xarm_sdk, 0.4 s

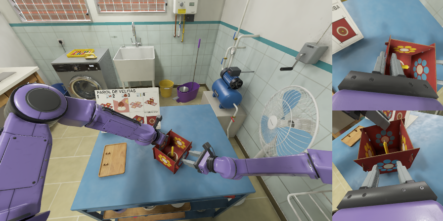R 468 -76 894, 44 69 -57, 84 -54 0, 50. L 570 60 919, 55 -34 -76, -54 -84 -1, 19. Base. Camera 134 8 1518, 74 7 -67, 9 -100 0
right.set_servo_cartesian([468.4, -76.4, 894.1, -179.7, -54.9, 56.8])
right.set_gripper_position(452)
left.set_servo_cartesian([570.1, 60.0, 919.0, -179.1, -40.1, -33.3])
left.set_gripper_position(169)
base.move(0.0, 0.0, 0.0)

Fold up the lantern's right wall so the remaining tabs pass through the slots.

right.set_servo_cartesian([436.3, -131.4, 922.8, -179.7, -55.0, 56.8])
left.set_servo_cartesian([569.7, 61.2, 938.5, -179.2, -40.4, -33.3])
left.set_gripper_position(539)
